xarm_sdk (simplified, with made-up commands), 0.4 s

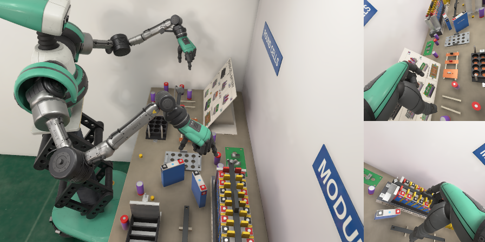R 503 -461 1139, 1 0 -100, 90 -43 1, 72, tips 15 -12 123, 15 106 124, 6 44 74, -10 40 66, -21 39 60. L 596 199 1098, -1 -1 -100, -39 92 0, 52, tips 15 -1 125, 16 -92 125, 6 -44 74, -10 -40 66, -21 -39 60. Base. Camera 322 -1040 1785, 16 74 -65, 98 -20 1
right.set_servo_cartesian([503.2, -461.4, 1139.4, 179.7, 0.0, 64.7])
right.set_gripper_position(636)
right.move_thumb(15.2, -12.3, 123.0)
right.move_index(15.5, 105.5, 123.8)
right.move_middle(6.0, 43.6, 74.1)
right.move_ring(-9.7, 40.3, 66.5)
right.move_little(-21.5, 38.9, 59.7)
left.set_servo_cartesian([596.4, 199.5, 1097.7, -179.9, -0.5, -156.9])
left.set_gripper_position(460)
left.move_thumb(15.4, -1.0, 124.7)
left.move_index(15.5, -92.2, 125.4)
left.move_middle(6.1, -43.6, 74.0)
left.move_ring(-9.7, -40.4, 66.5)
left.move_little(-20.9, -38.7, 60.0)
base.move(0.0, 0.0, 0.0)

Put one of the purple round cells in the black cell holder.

right.set_servo_cartesian([502.6, -461.8, 1139.6, 179.6, 0.0, 64.7])
right.set_gripper_position(635)
right.move_thumb(14.9, -12.0, 123.1)
right.move_index(15.7, 105.7, 124.2)
right.move_middle(6.0, 43.6, 74.0)
right.move_ring(-9.8, 40.4, 66.3)
right.move_little(-21.4, 38.9, 59.7)
left.set_servo_cartesian([613.8, 227.2, 1033.0, -179.9, -0.1, -139.2])
left.set_gripper_position(264)
left.move_thumb(15.3, -20.1, 123.6)
left.move_index(15.5, -73.0, 124.5)
left.move_middle(6.1, -43.6, 72.0)
left.move_ring(-9.7, -40.4, 64.5)
left.move_little(-21.0, -39.7, 58.0)
base.move(0.1, 0.2, 0.0)
